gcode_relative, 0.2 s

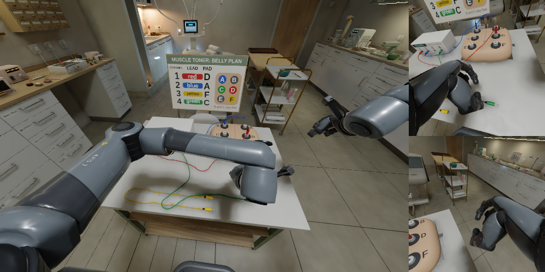R 576 -363 258, 38 27 -89, 64 -76 4, 9, tips 17 28 108, 26 64 108, 6 43 75, -13 40 66. L 405 -129 124, 5 -37 -93, -86 -49 15, 8, tips 17 -29 107, 26 -64 109, 6 -44 75, -13 -41 66. Base. Head 6 42. Camera 133 8 594, 74 8 -67, 10 -99 0

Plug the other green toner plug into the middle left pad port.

T2 G91 G1 X-4.1 Y-5.7 Z-35.8 A2.2 B-0.2 C-6.9 S8.2
